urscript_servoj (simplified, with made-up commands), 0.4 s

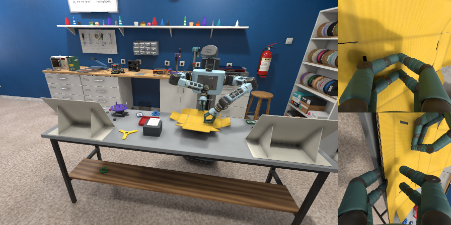R joints 97 15 -108 130 47 -94 119, 396 -4 48, 69 0 -73, 73 1 69, 20, tips 19 -20 132, 19 16 130, -19 17 130, -19 -20 132. L joints 102 33 -120 86 132 -46 122, 525 56 13, 1 -53 -85, 1 -85 53, 0, tips 19 10 131, 19 -1 126, -19 1 125, -19 11 132. Torso joints 543. Base. Camera 1760 104 637, -87 -26 -42, -30 96 2
right: servoj([1.6989, 0.2599, -1.8776, 2.2724, 0.8124, -1.6397, 2.0771])
right: rq_move(209)
right: set_thumb([0.019, -0.020, 0.132])
right: set_index([0.019, 0.016, 0.130])
right: set_middle([-0.019, 0.017, 0.130])
right: set_ring([-0.019, -0.020, 0.132])
left: servoj([1.7845, 0.5698, -2.0984, 1.4928, 2.3047, -0.8107, 2.1278])
left: rq_move(255)
left: set_thumb([0.019, 0.010, 0.131])
left: set_index([0.019, -0.001, 0.126])
left: set_middle([-0.019, 0.001, 0.125])
left: set_ring([-0.019, 0.011, 0.132])
set_torso([0.543])
set_base([0.000, 0.000, 0.0000])

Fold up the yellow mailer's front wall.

right: servoj([1.7479, 0.3425, -1.7956, 2.1393, 0.9406, -1.5178, 1.8661])
right: set_thumb([0.019, -0.018, 0.130])
right: set_index([0.019, 0.019, 0.131])
right: set_middle([-0.019, 0.019, 0.131])
right: set_ring([-0.019, -0.017, 0.131])
left: servoj([1.7645, 0.5556, -2.1014, 1.4778, 2.3037, -0.8047, 2.1211])
left: set_thumb([0.019, 0.007, 0.130])
left: set_index([0.019, -0.006, 0.129])
left: set_middle([-0.019, -0.007, 0.129])
left: set_ring([-0.019, 0.006, 0.130])
